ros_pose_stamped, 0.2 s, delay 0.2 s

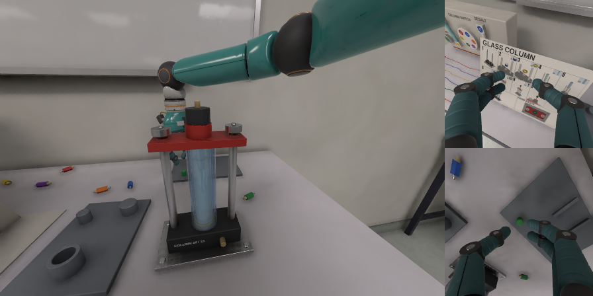R 598 -262 855, 0 -1 -100, 34 -94 1, 27, tips 0 -22 145, 12 21 147, -12 22 147. L 583 292 1102, 83 -14 -54, -17 -99 0, 45, tips 0 32 146, 12 -31 147, -12 -31 146. Base. Head -42 21. Camera 177 -62 1059, 70 -62 -36, -67 -75 0
right_pose: {position: {x: 0.5978, y: -0.2616, z: 0.8553}, orientation: {x: 0.985, y: 0.172, z: 0.001, w: 0.003}}
right_gripper: {position: 0.0269}
right_thumb: {thumb_x: 0.0000, thumb_y: -0.0225, thumb_z: 0.1453}
right_index: {index_x: 0.0115, index_y: 0.0215, index_z: 0.1468}
right_middle: {middle_x: -0.0115, middle_y: 0.0215, middle_z: 0.1467}
left_pose: {position: {x: 0.5831, y: 0.2918, z: 1.1019}, orientation: {x: 0.874, y: -0.076, z: 0.478, w: 0.040}}
left_gripper: {position: 0.0453}
left_thumb: {thumb_x: 0.0000, thumb_y: 0.0316, thumb_z: 0.1455}
left_index: {index_x: 0.0115, index_y: -0.0307, index_z: 0.1468}
left_middle: {middle_x: -0.0115, middle_y: -0.0310, middle_z: 0.1465}
base: {forward: 0.0000, left: 0.0000, turn_left: 0.000}
head: {pan: -0.728, tilt: 0.366}

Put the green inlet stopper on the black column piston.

right_pose: {position: {x: 0.5948, y: -0.2629, z: 0.8193}, orientation: {x: 0.985, y: 0.172, z: 0.001, w: 0.003}}
right_gripper: {position: 0.0276}
right_thumb: {thumb_x: 0.0000, thumb_y: -0.0231, thumb_z: 0.1455}
right_index: {index_x: 0.0115, index_y: 0.0220, index_z: 0.1472}
right_middle: {middle_x: -0.0115, middle_y: 0.0219, middle_z: 0.1468}
left_pose: {position: {x: 0.5831, y: 0.2914, z: 1.1019}, orientation: {x: 0.874, y: -0.076, z: 0.478, w: 0.040}}
left_gripper: {position: 0.0452}
left_thumb: {thumb_x: 0.0000, thumb_y: 0.0315, thumb_z: 0.1455}
left_index: {index_x: 0.0115, index_y: -0.0308, index_z: 0.1468}
left_middle: {middle_x: -0.0115, middle_y: -0.0307, middle_z: 0.1465}
base: {forward: -0.0001, left: 0.0000, turn_left: -0.001}
head: {pan: -0.726, tilt: 0.366}
